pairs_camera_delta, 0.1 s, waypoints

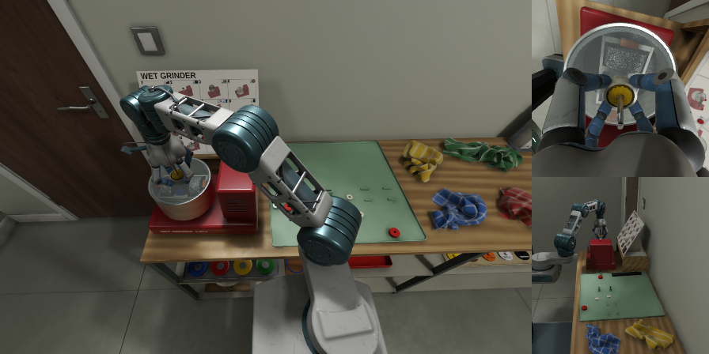R -285 -6 726, 0 62 79, 54 -66 52, 47, tips 0 -33 156, 33 0 156, 0 33 156, -33 0 157. Base. Camera 776, 0 -62 -79

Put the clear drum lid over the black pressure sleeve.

position x=+0 y=+0 z=+0 rotation rx=-0.1 ry=-0.2 rz=+0.2 grip=+2 thumb thumb_x=+0 thumb_y=-2 thumb_z=+0 index index_x=+2 index_y=+0 index_z=+0 middle middle_x=+0 middle_y=+2 middle_z=+0 ring ring_x=-2 ring_y=+0 ring_z=+0 | base forward=+0 left=+0 turn_left=+0.0
